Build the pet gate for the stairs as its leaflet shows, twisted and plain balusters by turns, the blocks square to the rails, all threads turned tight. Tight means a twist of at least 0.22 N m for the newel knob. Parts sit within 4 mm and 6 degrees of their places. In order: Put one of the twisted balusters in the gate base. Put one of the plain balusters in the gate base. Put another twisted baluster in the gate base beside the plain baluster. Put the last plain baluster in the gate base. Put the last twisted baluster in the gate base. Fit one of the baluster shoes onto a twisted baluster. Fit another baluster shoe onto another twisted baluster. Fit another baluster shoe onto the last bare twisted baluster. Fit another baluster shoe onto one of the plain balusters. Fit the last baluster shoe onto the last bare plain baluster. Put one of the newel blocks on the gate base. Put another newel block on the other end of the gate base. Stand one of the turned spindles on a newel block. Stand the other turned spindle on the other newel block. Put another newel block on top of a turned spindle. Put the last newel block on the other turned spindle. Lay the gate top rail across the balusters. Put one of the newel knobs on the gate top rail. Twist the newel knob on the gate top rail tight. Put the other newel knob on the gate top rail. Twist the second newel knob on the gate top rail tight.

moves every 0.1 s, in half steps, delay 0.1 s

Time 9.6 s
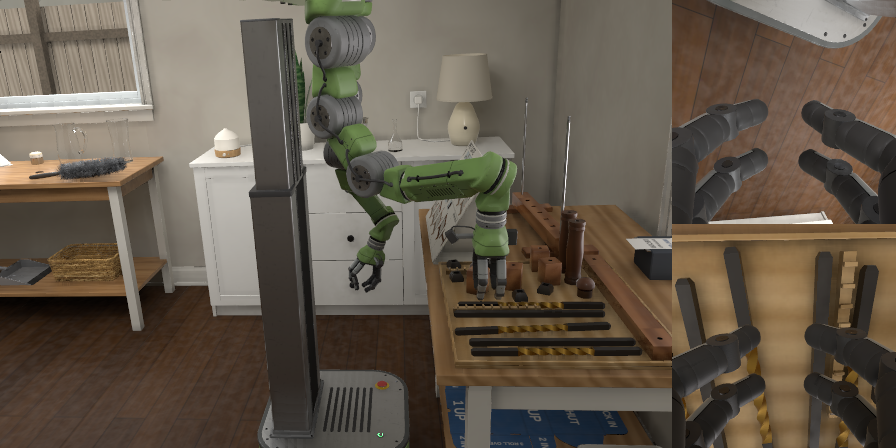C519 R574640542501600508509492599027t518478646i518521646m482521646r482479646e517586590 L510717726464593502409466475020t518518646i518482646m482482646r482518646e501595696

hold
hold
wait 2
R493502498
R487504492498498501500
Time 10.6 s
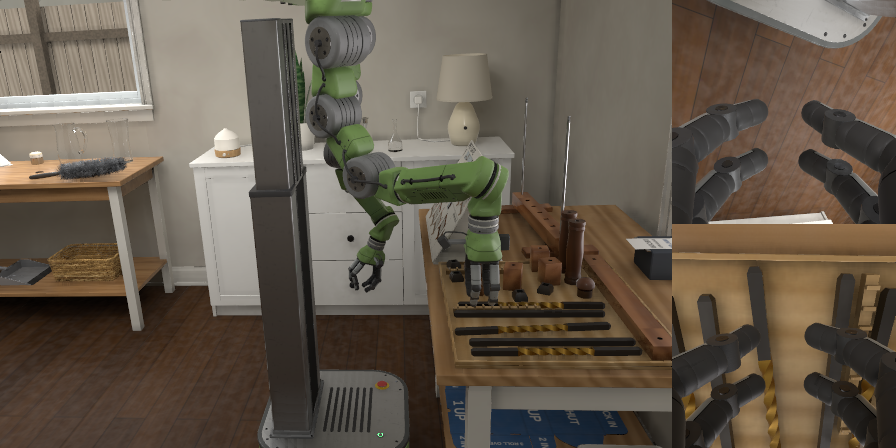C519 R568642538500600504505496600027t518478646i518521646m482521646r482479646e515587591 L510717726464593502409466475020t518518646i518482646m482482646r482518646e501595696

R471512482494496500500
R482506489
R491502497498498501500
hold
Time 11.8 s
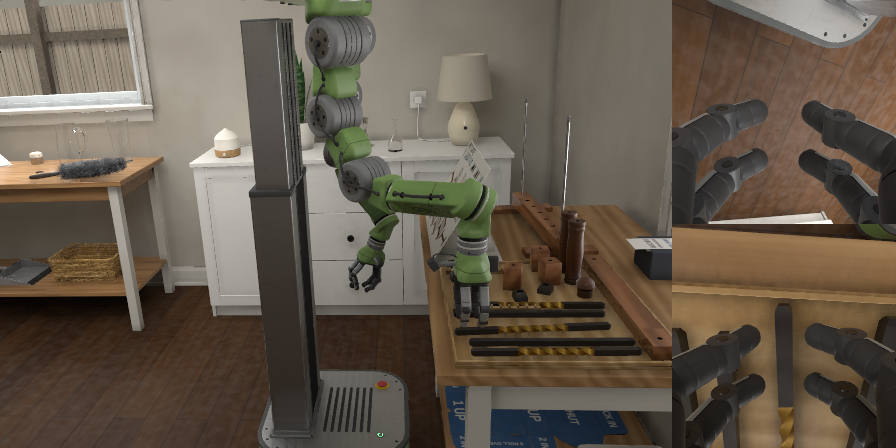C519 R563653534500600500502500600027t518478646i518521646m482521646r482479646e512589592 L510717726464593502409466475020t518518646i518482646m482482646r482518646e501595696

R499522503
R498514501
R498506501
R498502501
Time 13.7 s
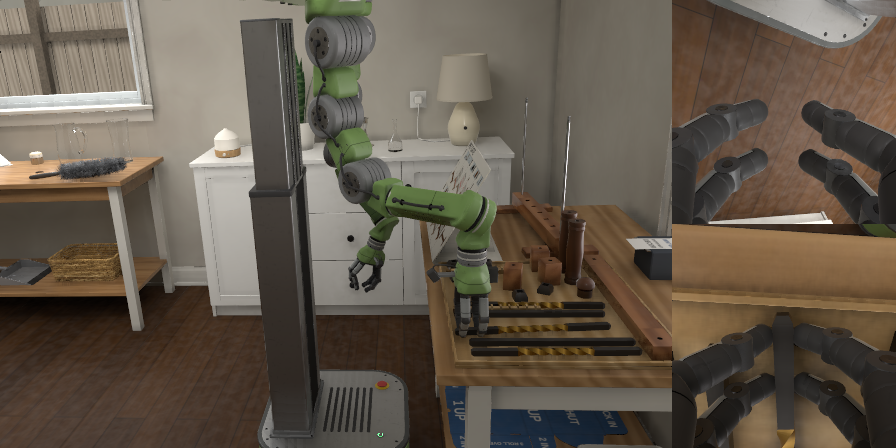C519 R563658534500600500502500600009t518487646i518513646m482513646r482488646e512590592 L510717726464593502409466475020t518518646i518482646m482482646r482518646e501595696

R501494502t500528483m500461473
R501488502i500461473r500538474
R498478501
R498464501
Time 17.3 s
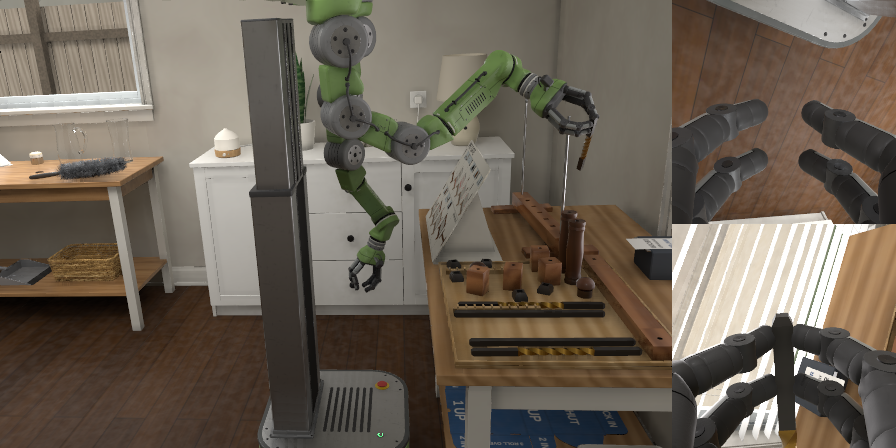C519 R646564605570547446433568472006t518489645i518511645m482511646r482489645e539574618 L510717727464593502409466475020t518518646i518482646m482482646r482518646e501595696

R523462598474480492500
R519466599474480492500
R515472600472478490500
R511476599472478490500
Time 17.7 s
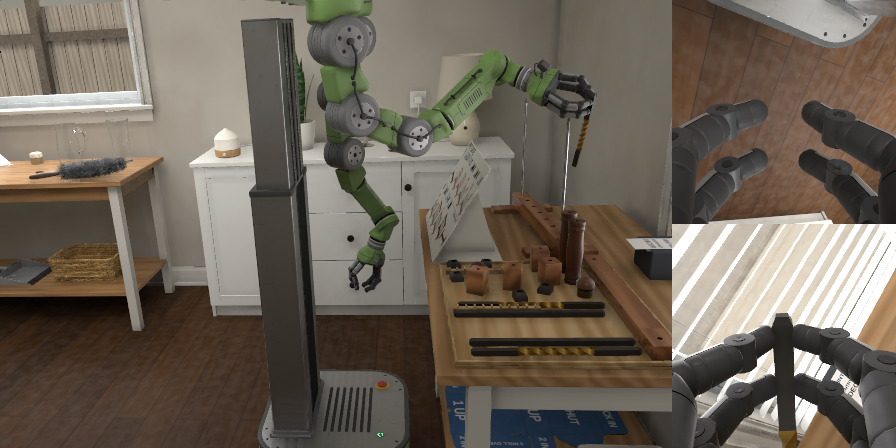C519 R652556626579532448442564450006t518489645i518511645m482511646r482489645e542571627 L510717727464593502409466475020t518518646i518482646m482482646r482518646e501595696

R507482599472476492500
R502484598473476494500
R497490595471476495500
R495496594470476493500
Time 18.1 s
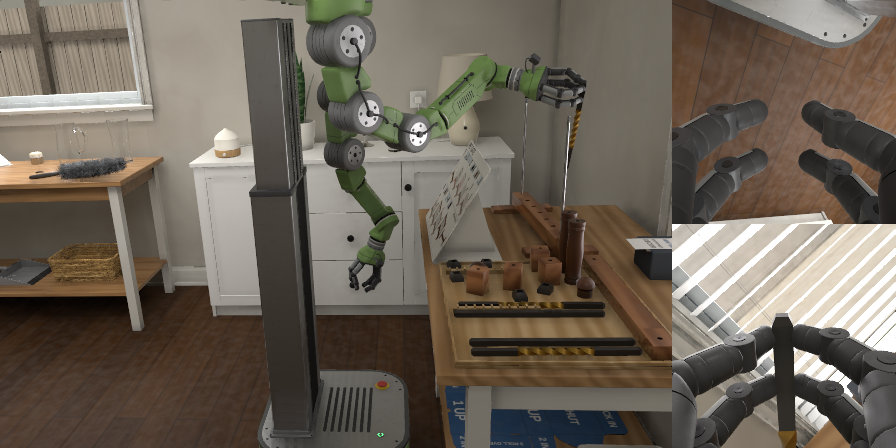C519 R655551648589517457455554429006t518489645i518511645m482511646r482489645e541571634 L510717727464593501409466475020t518518646i518482646m482482646r482518646e501595696

R492500593470476493500
R488504592471476495500
R484512587473476496500
R481518584472476497500
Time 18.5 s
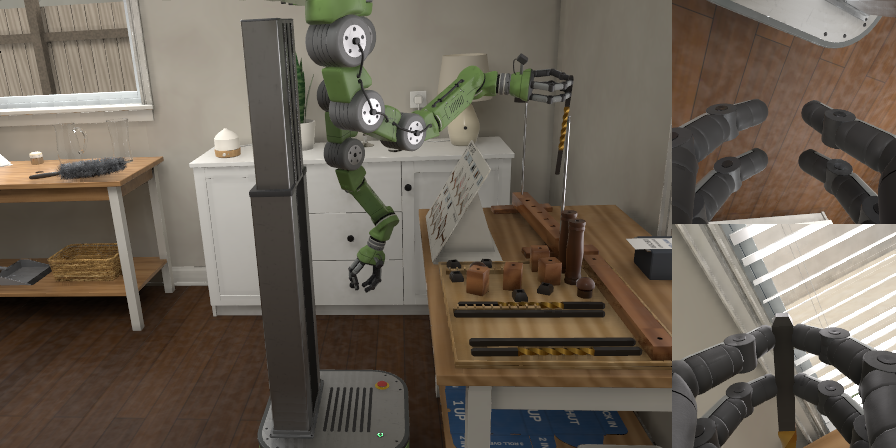C519 R654551669595505470470537412006t518489645i518511646m482511646r482489645e539571639 L510717727464593501409466475020t518518646i518482646m482482646r482518646e501595696

R481528578470476497500
R479540572470476499500
R480554561473478502500
R482560548476482504500
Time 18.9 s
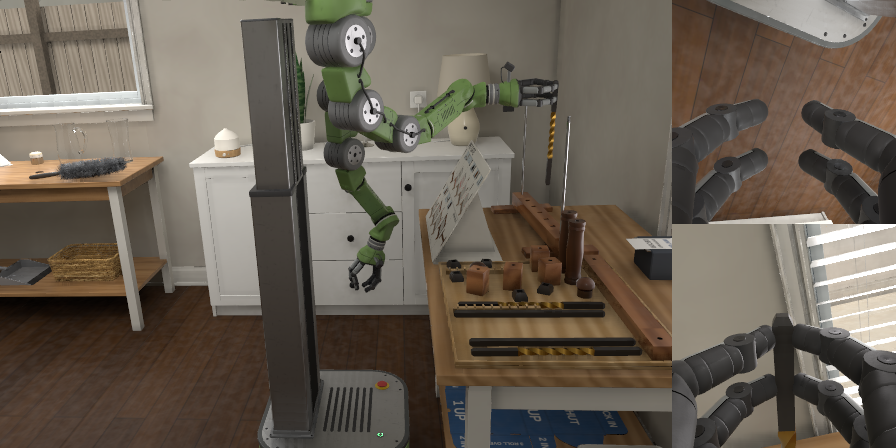C519 R651558687599499486487516402006t518489645i518511646m482511646r482489645e535573641 L510717727464593501409466475020t518518646i518482646m482482646r482518646e501595696

R487558531480488502500
R490550516486492502500
R494536506492494501500
R496522499
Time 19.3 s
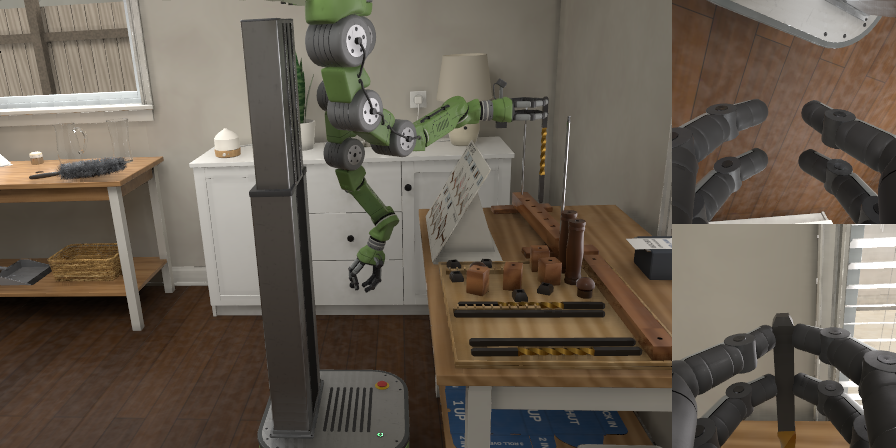C519 R648570695600500496496501400006t518489645i518511646m482511646r482489645e533575641 L510717727464593501409466475020t518518646i518482646m482482646r482518646e501595696

R497510497
Rt500526485
hold
hold
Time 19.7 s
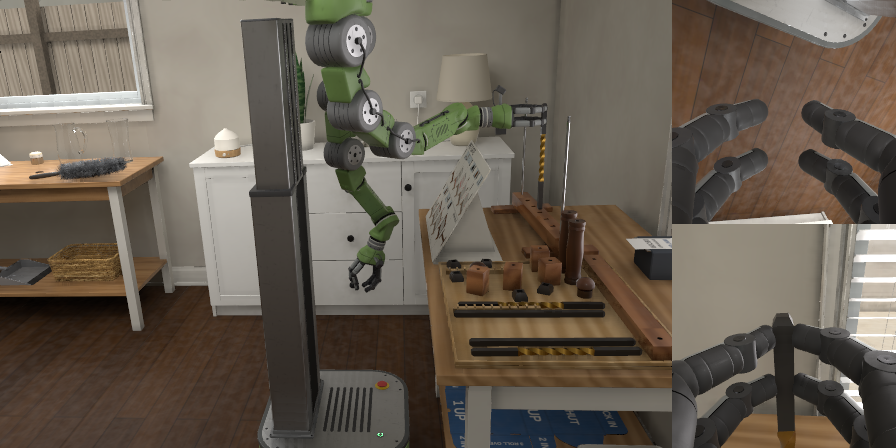C519 R648573696600500497497500400006t518489645i518511646m482511646r482489645e533576641 L510717727464593501409466475020t518518646i518482646m482482646r482518646e501595696

hold
hold
R496496495
hold
R498496494
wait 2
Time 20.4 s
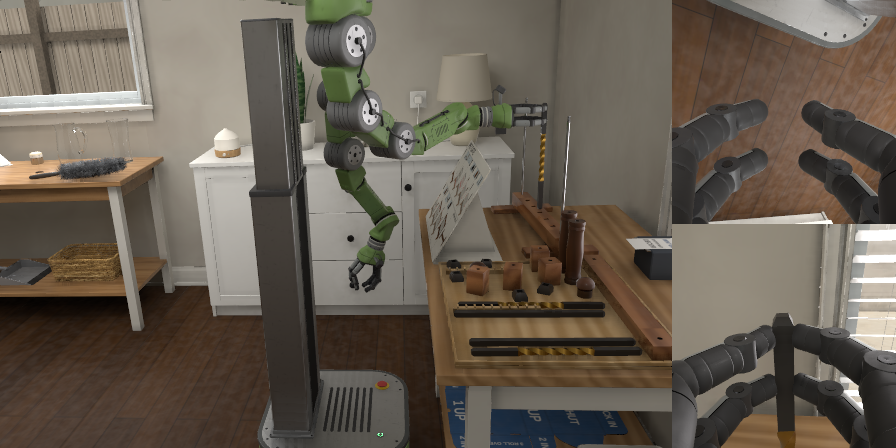C519 R648573695600500497497500400006t518489645i518511646m482511646r482489645e533576640 L510717727464593501409466475020t518518646i518482646m482482646r482518646e501595696

R497500499
R497502499502502499500
R497506499
R497510499
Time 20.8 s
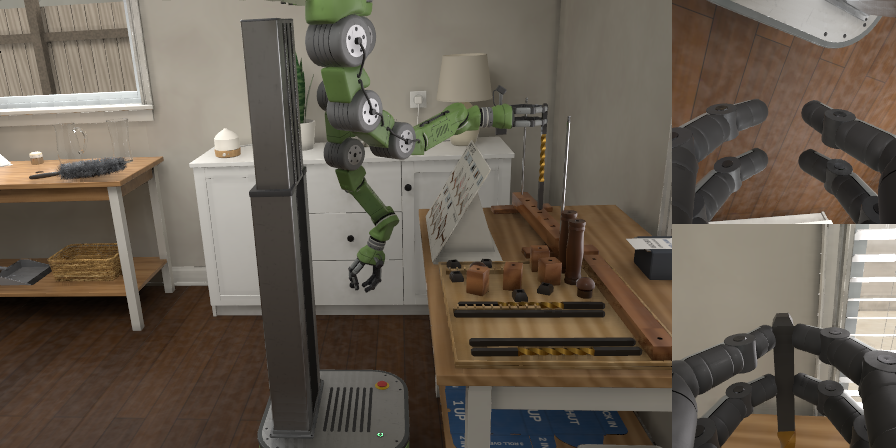C519 R648574695600500497497500400006t518489645i518511646m482511646r482489645e533576640 L510717727464593501409466475020t518518646i518482646m482482646r482518646e501595696

R499516498
R499518496503500501500
R497524497
R497526497
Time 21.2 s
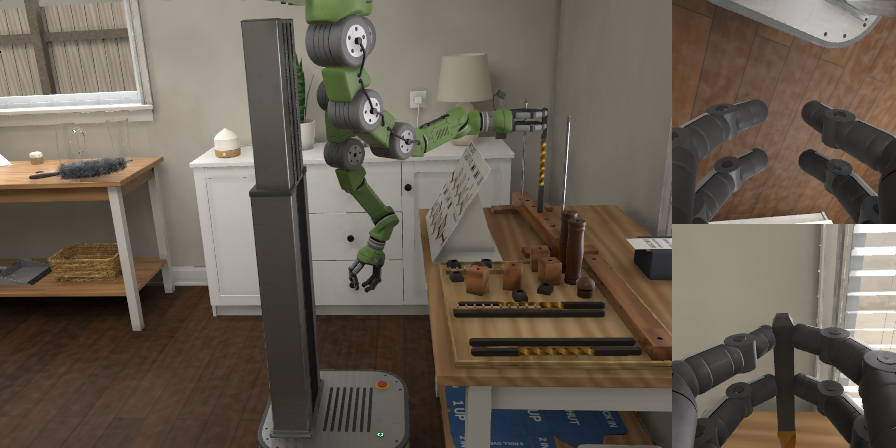C519 R648577695600500496496501400006t518489645i518511646m482511646r482489645e533577641 L510717727464593501409466475020t518518646i518482646m482482646r482518646e501595696

R497526499
R497522499
R497516499
R497508499
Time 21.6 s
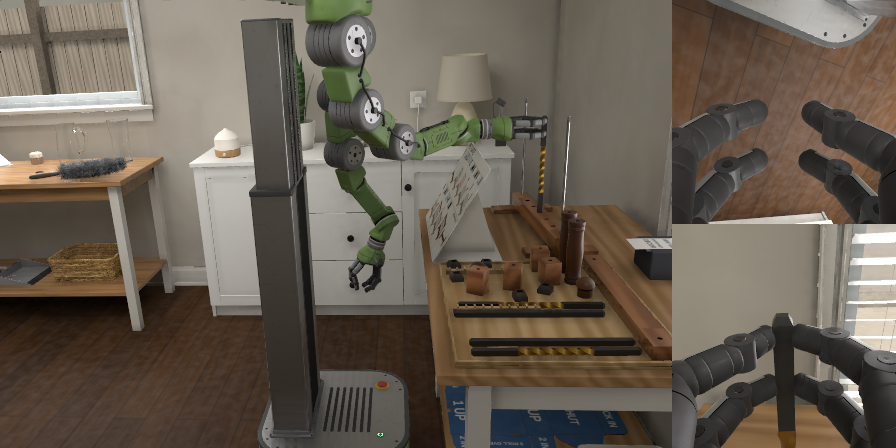C519 R648583695600500496496501400006t518489645i518511646m482511646r482489645e533578641 L510717727464593501409466475020t518518646i518482646m482482646r482518646e501595696

hold
hold
R497502497500500500500t500514494i500478489m500477488r500521489
Rt499500500i500499500m500499500r500501500
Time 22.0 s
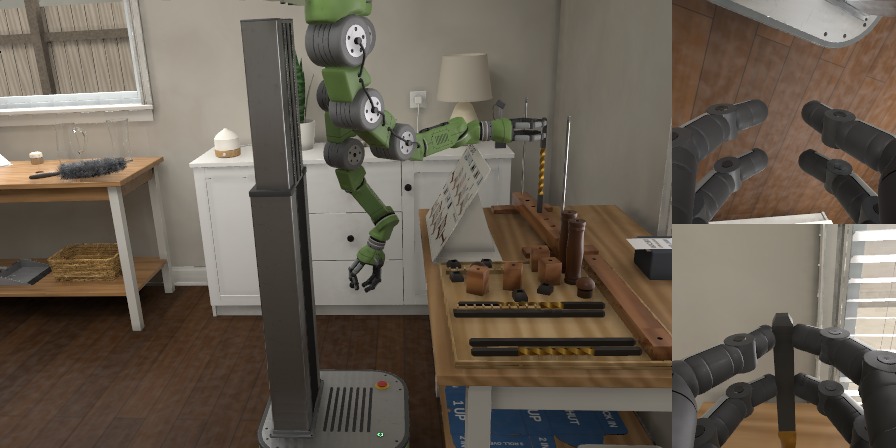C519 R648584695600500496496501400006t518489645i518511646m482511646r482489645e533578641 L510717727464593501409466475020t518518646i518482646m482482646r482518646e501595696

Rt500499500i500501500m500501500r500499500
Rt500499500i500501500m500501500r500499500
Rt500499499i500501499m500501499r500499499
Rt500498499i500502499m500502499r500498499
Rt500494500i500506500m500506500r500494500
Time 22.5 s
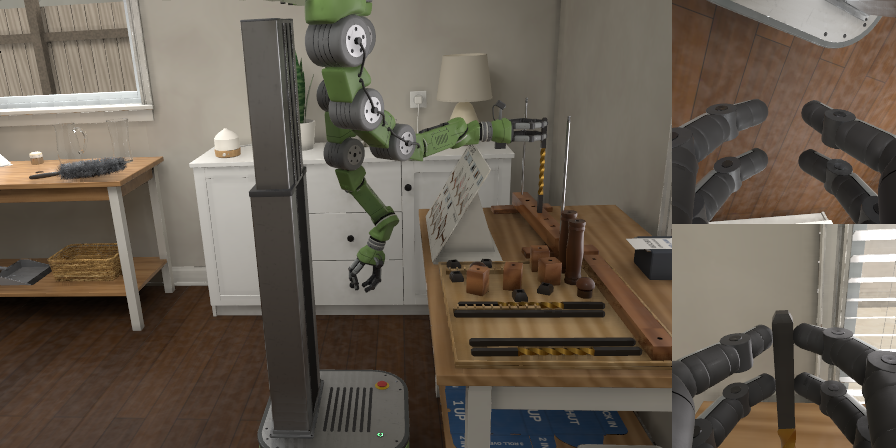C519 R648584695600500496496501400011t518486646i518513646m482514646r482486646e533578641 L510718727464593501409466475020t518518646i518482646m482482646r482518646e501595696

Rt500494501i500506501m500506501r500494501
Rt500496501
hold
R495496497
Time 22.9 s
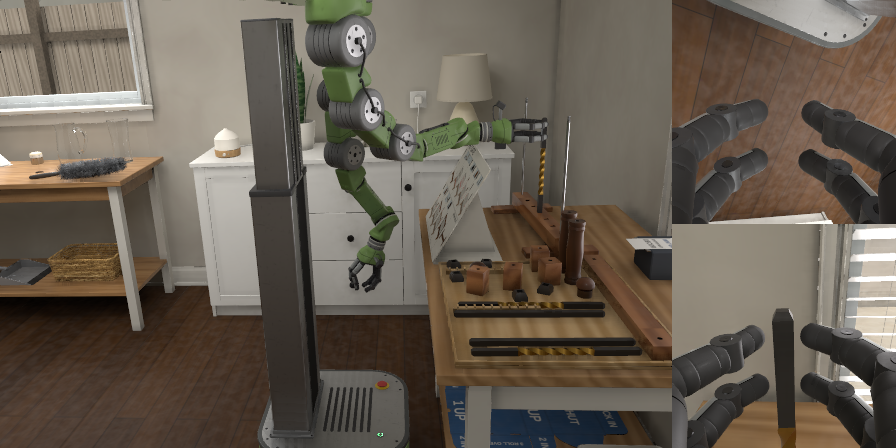C519 R648585695600500496496501400023t518480646i518519646m482519646r482481646e533578641 L510717727464593501409466475020t518518646i518482646m482482646r482518646e501595696

R489492497
R475486500
R460478498
R447474492504504501500
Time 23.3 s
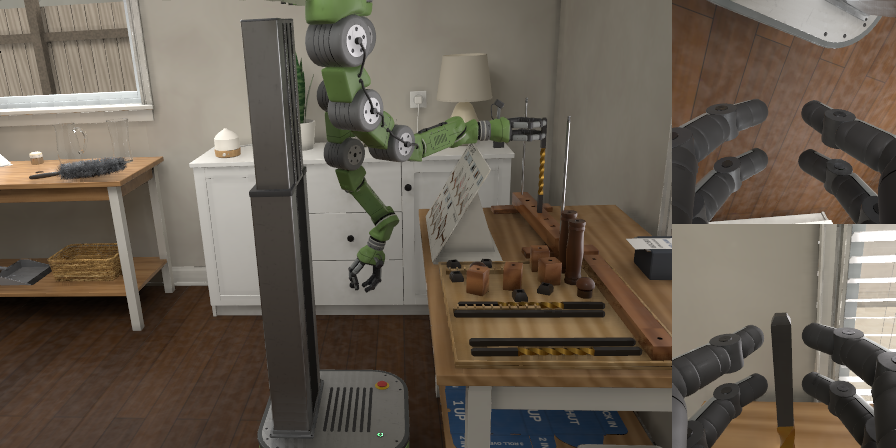C519 R646583695600500496496501400023t518480646i518520647m482520647r482480646e531578640 L510717727464593501409466475020t518518646i518482646m482482646r482518646e501595696

R437472480511508501500
R435474462518512503500
R439478442525516505500
R448484424527522506500
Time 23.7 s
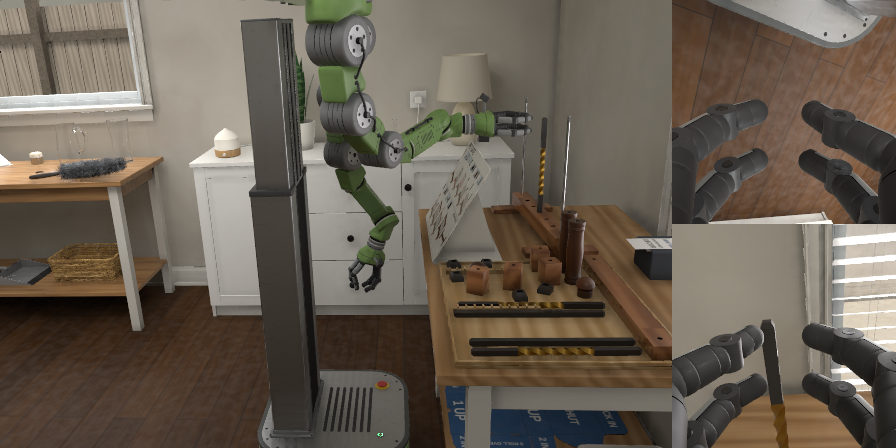C519 R634578691600502492492508401023t518480646i518520647m482520647r482480646e524582635 L510717727464593501409466475020t518518646i518482646m482482646r482518646e501595696

R456492409530524509500
R464500402528526510500
R469504397529526512500
R471506398529526512500
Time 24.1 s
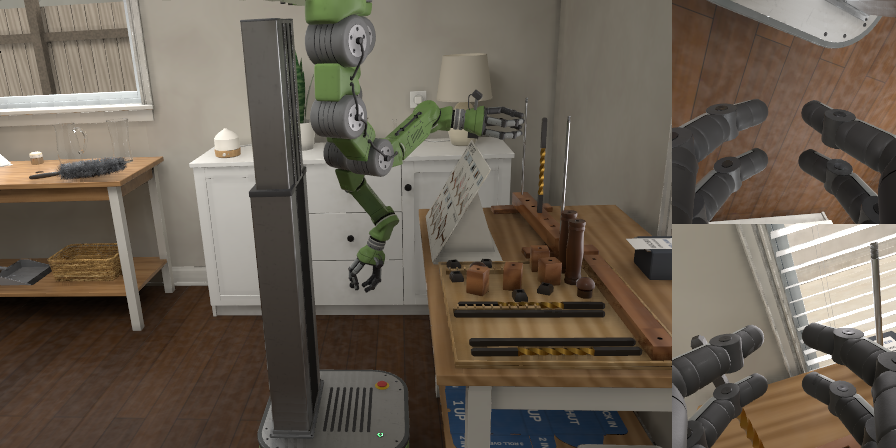C519 R624576673597511478476527407024t518480646i518520647m482520647r482480646e517584627 L510717727464593501409466475020t518518646i518482646m482482646r482518646e501595696

R474508399528528510500
R476512400528528510500
R479514402528528510500
R482516405528528510500
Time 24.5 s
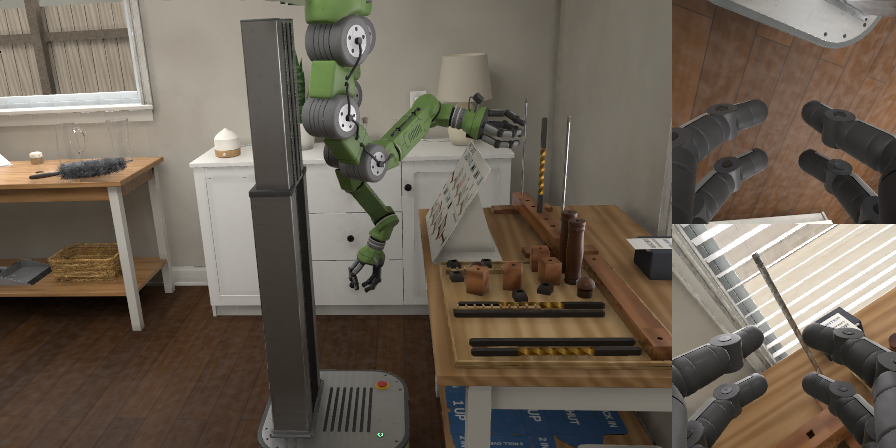C519 R618579652590525465457543420024t518480646i518520647m482520647r482480646e512586619 L510717727464593501409466475020t518518646i518482646m482482646r482518646e501595696

R484520406528530508500
R485522408526530508500
R486524410525530507500
R485524414525530507500
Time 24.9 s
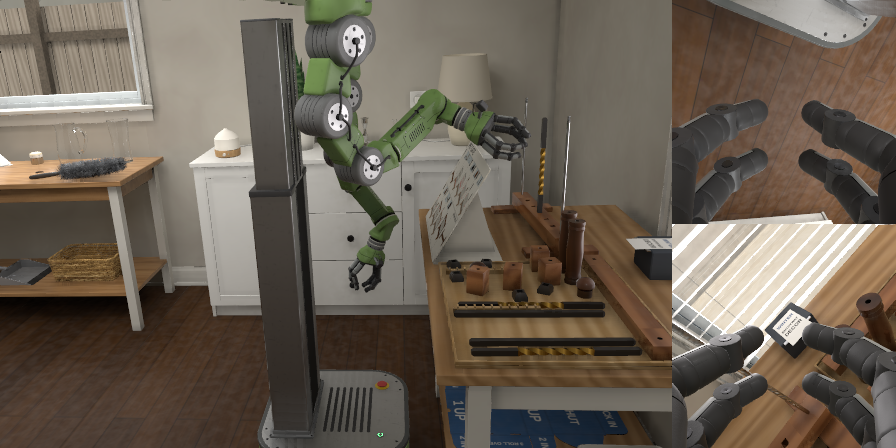C519 R615583632580539455440554440024t518480646i518520647m482520647r482480646e510586613 L510717727464593501409466475020t518518646i518482646m482482646r482518646e501595696

R486526416525530507500
R487528420525530507500
R485530421525530505500
R484530423525530505500
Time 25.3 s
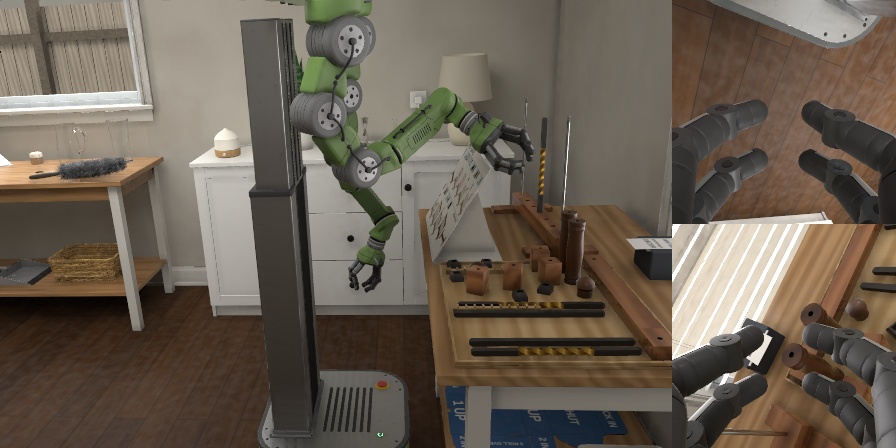C519 R612589614568552448428560465024t518480646i518520647m482520647r482480646e508586610 L510717727464593501409466475020t518518646i518482646m482482646r482518646e501595696

R485532427523530505500
R484534430522532503500
R482534430522532503500
R482536430522532503500
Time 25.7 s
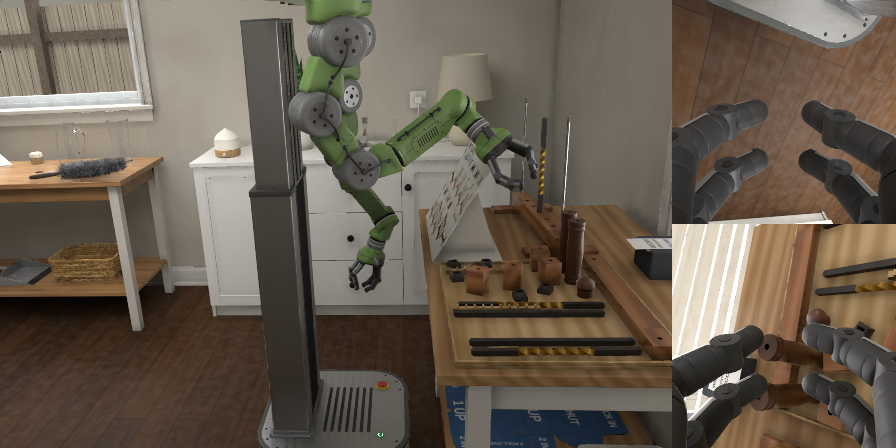C519 R608597598554563444421561493024t518480646i518520647m482520647r482480646e508586608 L510717726464593502409466475020t518518646i518482646m482482646r482518646e501595696

R480536433522532503500
R479536433522532503500
R477536436522532503500
R478536438522532503500
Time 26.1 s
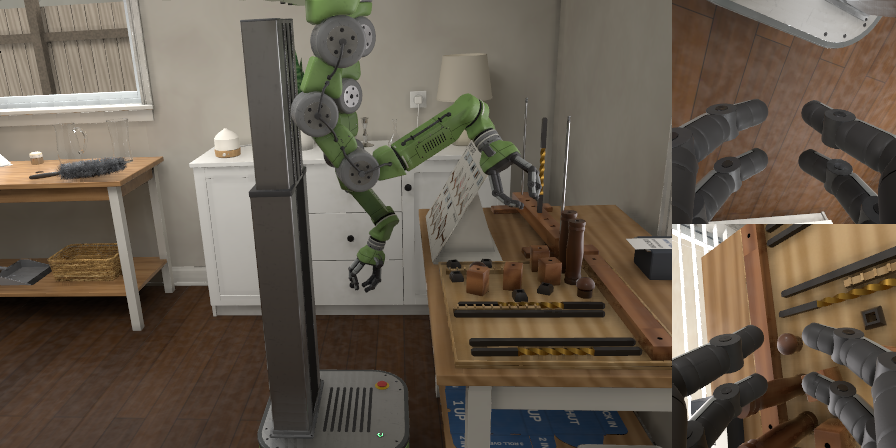C519 R604605584539574445422558522024t518480646i518520647m482520647r482480646e508587607 L510717726464593501409466475020t518518646i518482646m482482646r482518646e501595696

R477536440520532504500
R475538441520532502500
R473538442520532502500
R471538442521532501500
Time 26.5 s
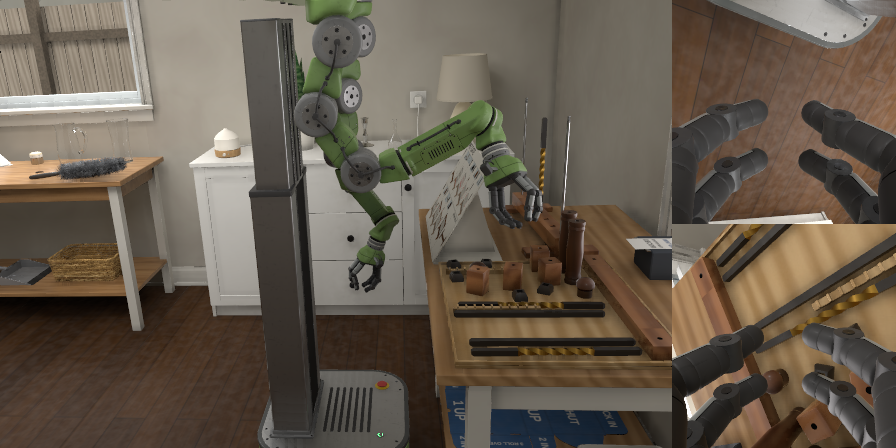C519 R599614571525583450429551549024t518480646i518520647m482520647r482480646e511587605 L510717726464593502409466475020t518518646i518482646m482482646r482518646e501595696

R471536442521532501500
R471536442520532502500
R469536443520534502500
R467536443520534502500
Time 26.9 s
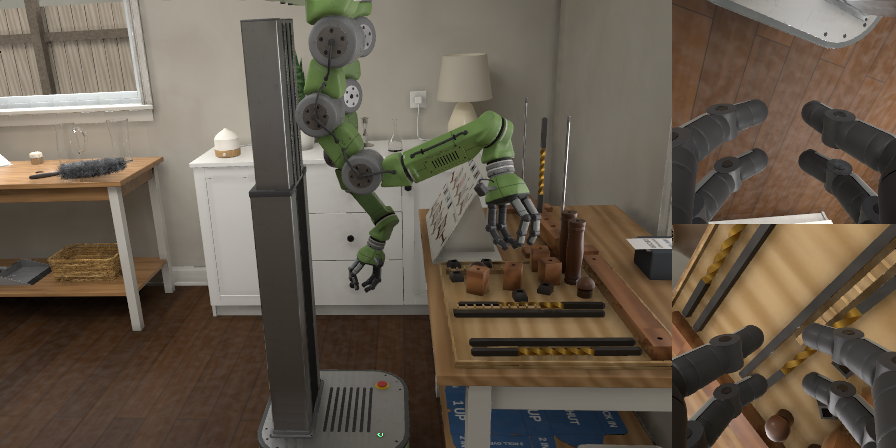C519 R593622559513590459442540571024t518480646i518520647m482520647r482480646e513588602 L510717726464593502409466475020t518518646i518482646m482482646r482518646e501595696

R465536444520532502500
R463534445519532500500
R463534443519532500500
R460534441519532500500
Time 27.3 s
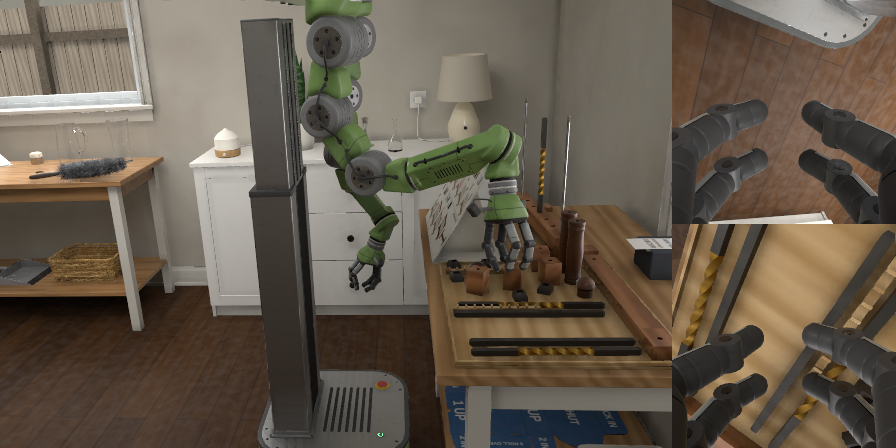C519 R585630547503596471462528588024t518480646i518520647m482520647r482480646e516588598 L510717726464593502409466475020t518518646i518482646m482482646r482518646e501595696

R458532440518534498500
R456532441520534498500
R454532441520532498500
R455528445518530496500
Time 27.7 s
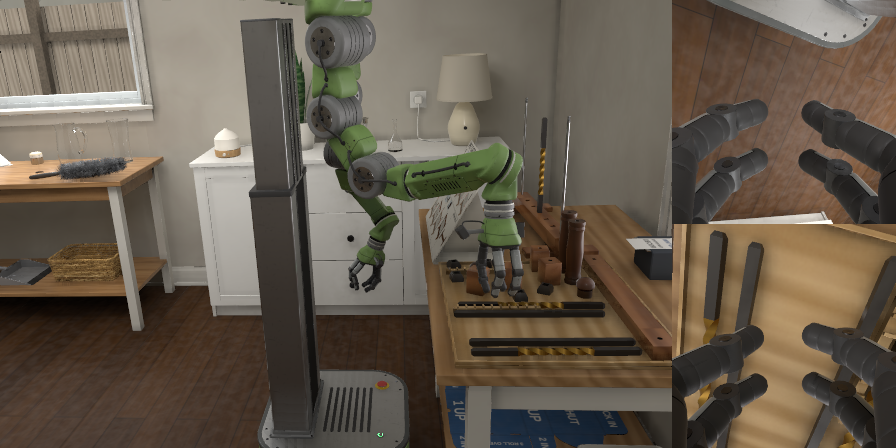C519 R577638534499599486485514598024t518480646i518520647m482520647r482480646e518587591 L510717726464593502409466475020t518518646i518482646m482482646r482518646e501595696

R459524450514528498500
R467518462512522498500
R477512476508514498500
R487504487504508499500
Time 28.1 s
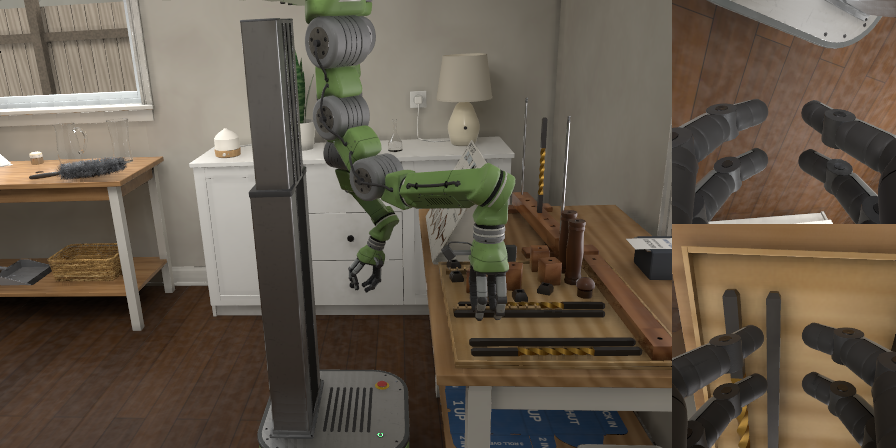C519 R568644524499600499505501600024t518480646i518520647m482520647r482480646e519586584 L510717726464593502409466475020t518518646i518482646m482482646r482518646e501595696

hold
hold
hold
hold
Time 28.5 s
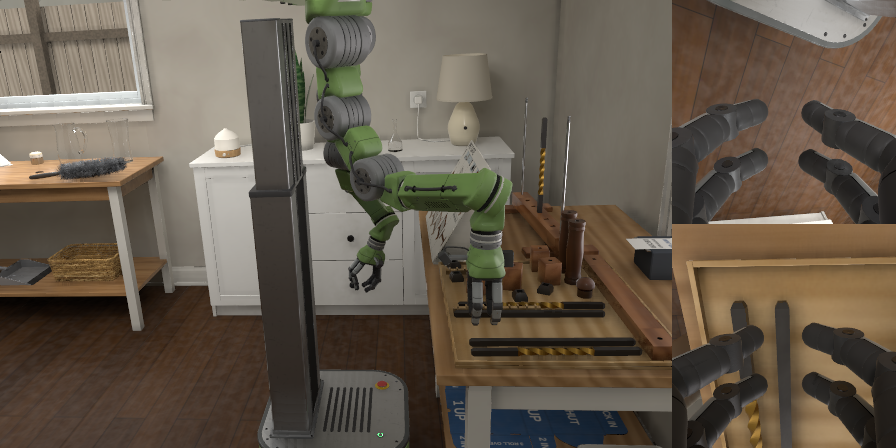C519 R567644522500600501509499600024t518480646i518520647m482520647r482480646e519586582 L510717726464593502409466475020t518518646i518482646m482482646r482518646e501595696

R499500503
R499500504
R499500504
hold
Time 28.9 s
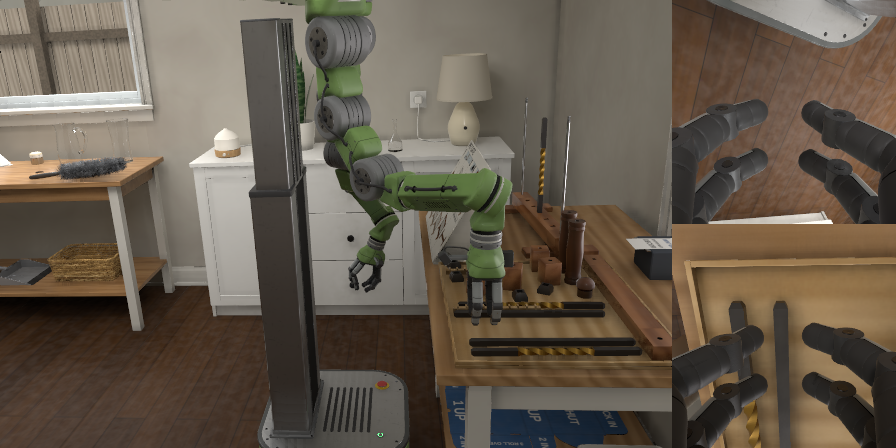C519 R567645523500600501509499600024t518480646i518520647m482520647r482480646e519586582 L510717726464593502409466475020t518518646i518482646m482482646r482518646e501595696

hold
R499504503t500501500i500497499m500497499r500502499
R499514503t500505499i500492498m500491498r500508498
R500526500t500501500i500497499m500497499r500503499
R500536500499500498500i500502501m500502501r500498501
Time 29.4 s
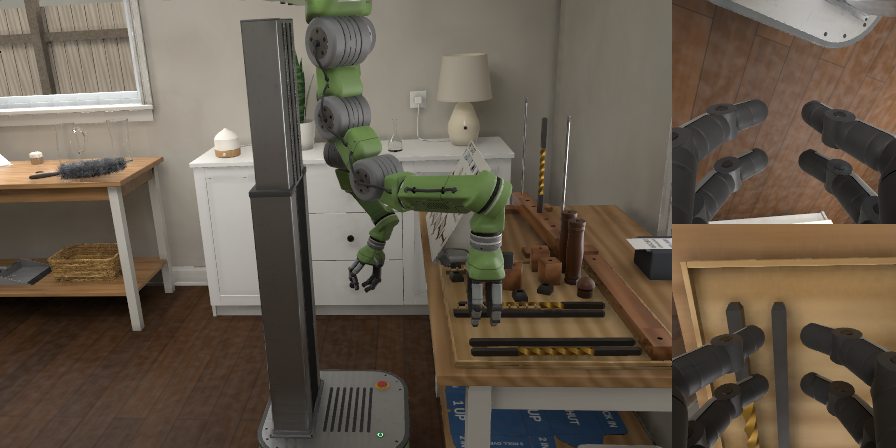C519 R567646523499600501509500600019t518482646i518517646m482517646r482483646e519587583 L510717726464593502409466475020t518518646i518482646m482482646r482518646e501595696

R499540503t500498501
R499534503
R499524503497500499500
R499516503
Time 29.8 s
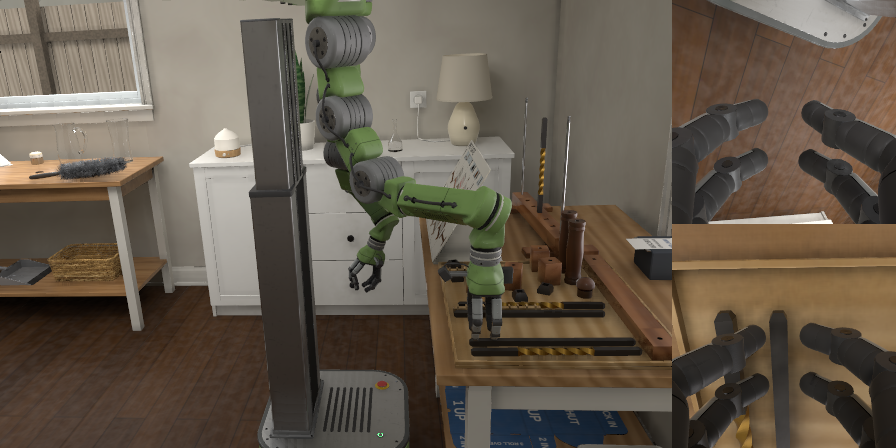C519 R567654523500600501509499600021t518481647i518518647m482518647r482481646e519588583 L510717726464593502409466475020t518518646i518482646m482482646r482518646e501595696

R499508504
R499506504
R498506507
R500506506
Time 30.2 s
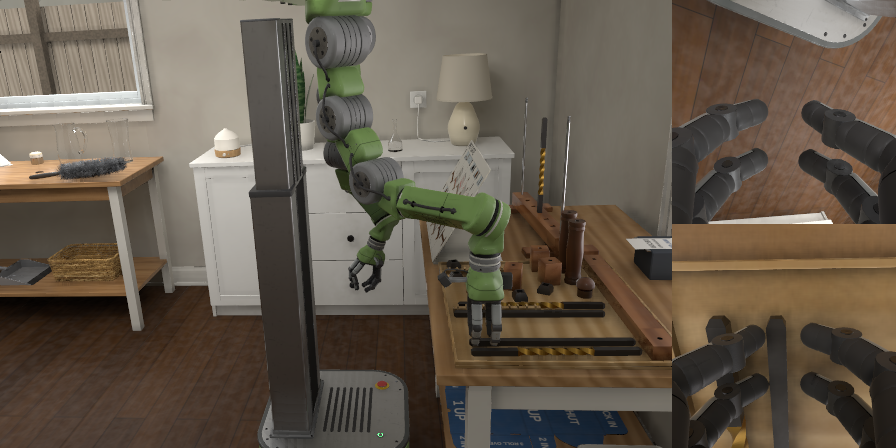C519 R567657523500600500509500600022t518481647i518519647m482519647r482481646e518589583 L510717726464593502409466475020t518518646i518482646m482482646r482518646e501595696

R499504504
R499502503
hold
hold
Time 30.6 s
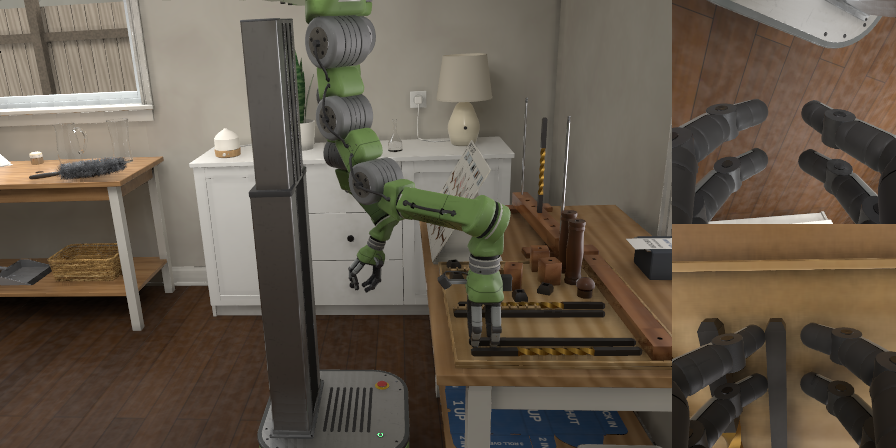C519 R567658524500600500509500600022t518481647i518519647m482519647r482481646e518589584 L510717726464593502409466475020t518518646i518482646m482482646r482518646e501595696

Rt500503500i500497500m500497500r500503500
Rt500505500i500495500m500494500r500505500
Rt500505500i500495500
Rt500505500i500495500m500494500r500505500
Rt500505500i500495500m500494500r500505500
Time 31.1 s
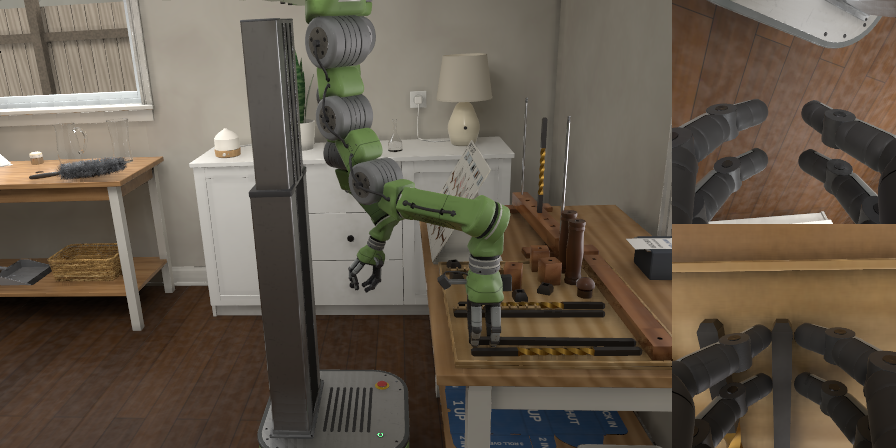C519 R567658524500600500509500600013t518486647i518514647m482514647r482485647e518589584 L510717726464593502409466475020t518518646i518482646m482482646r482518646e501595696

Rt500505500i500494500m500494500r500505500
Rt500506497i500491496m500491496r500509496
Rt500517491i500475486m500475486r500525487
Rt500527483i500462474m500462473r500538475
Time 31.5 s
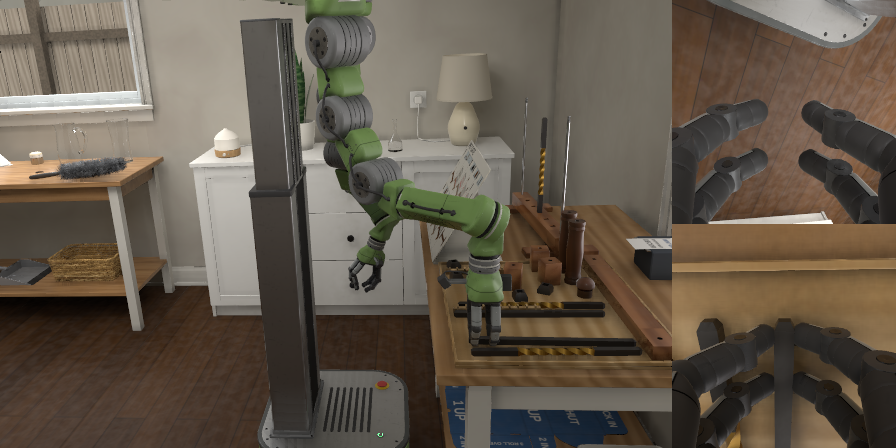C519 R567658524500600500509500600008t518488647i518512647m482511647r482487647e518589584 L510717726464593502409466475020t518518646i518482646m482482646r482518646e501595696

Rt500529481i500459471m500460470r500541471
Rt500529482i500460472m500461471r500540472
R499492503m500461472r500539473
R499484503t500528483
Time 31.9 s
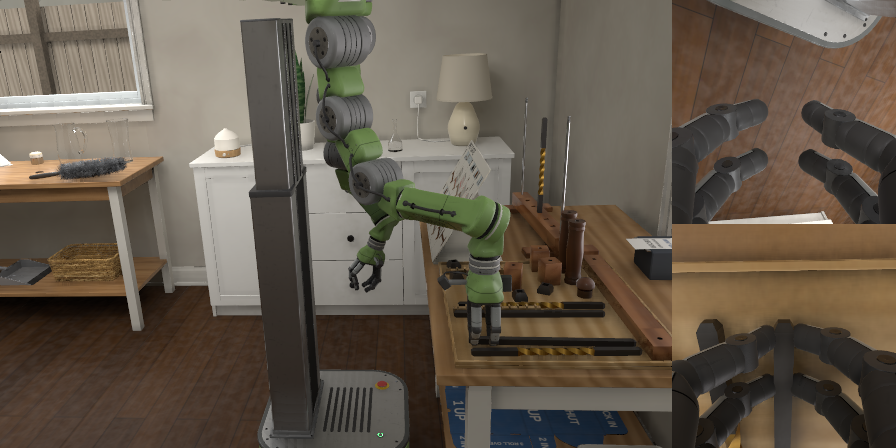C519 R567658524500600500509500600006t518490646i518511646m482510646r482488646e518589584 L510717726464593502409466475020t518518646i518482646m482482646r482518646e501595696

R498472501
R498460501
R503446501497496499500
R504438501495492497500
